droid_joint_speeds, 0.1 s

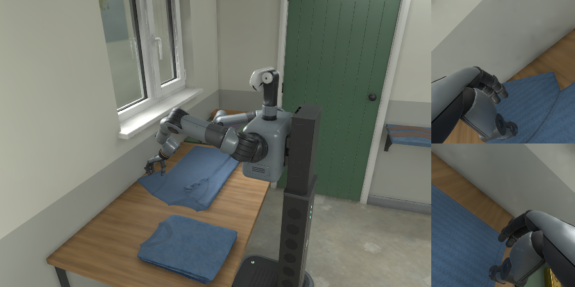R joints 22 75 -33 94 63 -40 20, 628 -439 65, 7 1 -100, 99 10 7, 45, tips 17 16 123, 26 77 125, 6 78 125, -15 78 121. L joints 107 31 -125 74 -104 38 -93, 671 52 67, 7 2 -100, -99 -10 -7, 46, tips 17 -15 124, 26 -78 125, 6 -78 125, -15 -78 121. Torso joints 632. Base. Camera -300 1207 895, 42 -81 -41, -90 -44 -3

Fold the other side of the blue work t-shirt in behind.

[0.66, -0.54, -0.27, -0.86, 0.27, -0.31, -0.52, 0.53, 0.000, 0.000, 0.000, 0.000, 0.000, 0.000, 0.000, 0.000, 0.000, 0.000, 0.000, 0.000, -0.47, -0.23, 0.21, -0.87, 0.48, -0.04, -0.85, 0.52, 0.000, 0.000, 0.000, 0.000, 0.000, 0.000, 0.000, 0.000, 0.000, 0.000, 0.000, 0.000, 0.001, 0.000, 0.000, 0.00]
